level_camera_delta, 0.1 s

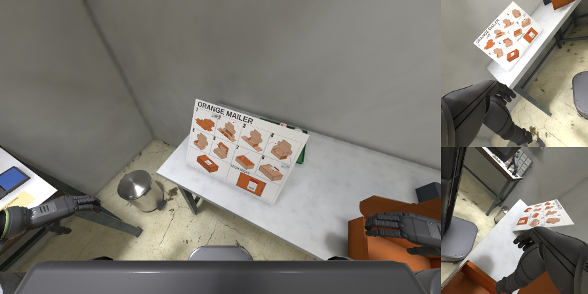R 417 424 43, 0 100 0, -87 0 49, 72, tips 12 -3 104, 18 82 105, 3 82 105, -10 82 102, -23 82 89. L -395 462 99, 0 100 0, -67 0 -74, 66, tips 12 0 105, 18 -79 105, 3 -78 105, -11 -79 102, -23 -80 90. Base. Head 0 52. Camera 1449, 0 78 62, 100 0 0

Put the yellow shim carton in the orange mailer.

R501500499500500500499t500500500i500499500m500500500r500500500l500500500 L501499499500500500500t500500500i500500500r500500500l500500500 B512515512
